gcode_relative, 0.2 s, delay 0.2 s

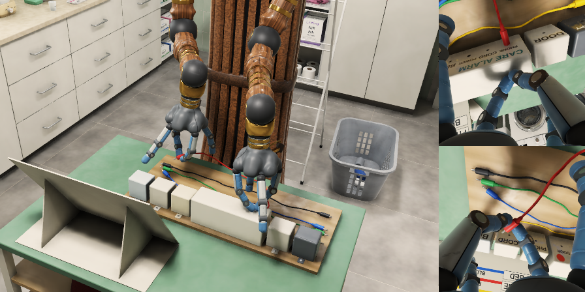R 523 -81 969, 10 -10 -99, 68 73 -1, 6, tips 0 -12 178, 116 0 176, 0 13 178, -126 0 173. L 694 202 973, 20 8 -98, -36 93 1, 0, tips 0 6 178, 116 0 177, 0 -9 178, -118 0 177. Camera 1743 361 1854, -81 -21 -55, -28 96 5

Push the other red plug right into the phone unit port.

T1 G91 G1 X20.3 Y23.4 Z-2.7 A0.1 B-0.6 C11.1 S0.0
